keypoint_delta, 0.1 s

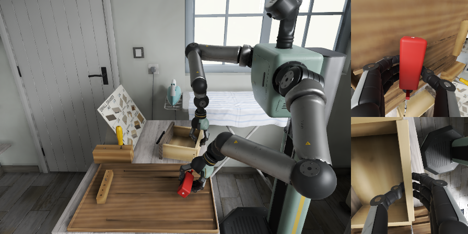R 116 663 1106, -2 100 1, 97 2 -24, 8, tips 0 -15 145, 23 11 146, 0 11 146, -23 11 146. L 37 668 789, -54 83 14, -81 -56 18, 35, tips 0 28 145, 23 -25 146, 0 -25 146, -23 -25 147. Base. Camera 725, -1 42 91, 100 2 0

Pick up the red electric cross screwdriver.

R498500501509500497493499501t500532482i500482491m500478488r500483492 L500499500512508497489492503t500464484i500519494m500520494r500521493 B500500500
